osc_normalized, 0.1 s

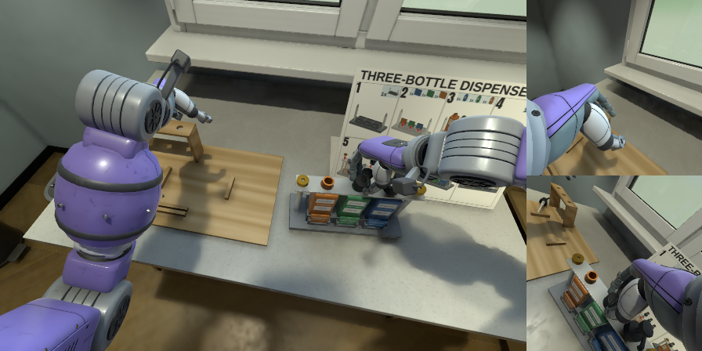R 438 -183 160, -1 1 -100, 93 37 -1, 24, tips 15 27 124, 24 64 125, 6 67 125, -10 43 56. L 538 157 244, 44 -44 -78, -71 -71 0, 27, tips 15 -18 124, 15 -76 126, 7 -44 74, -10 -40 66. Base. Head 3 54. Camera 149 4 570, 58 3 -81, 5 -100 0

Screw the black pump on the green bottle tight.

[0.000, 0.000, 0.000, 0.008, 0.007, -0.332, 0.81, 0.000, 0.000, 0.000, 0.000, 0.000, 0.000, 0.000, 0.000, 0.000, 0.000, 0.000, 0.000, 0.000, 0.000, 0.000, 0.000, 0.000, 0.000, 0.45, 0.000, 0.000, 0.000, 0.000, 0.000, 0.000, 0.000, 0.000, 0.000, 0.000, 0.000, 0.000, 0.000, 0.000, 0.000, 0.000, 0.000]
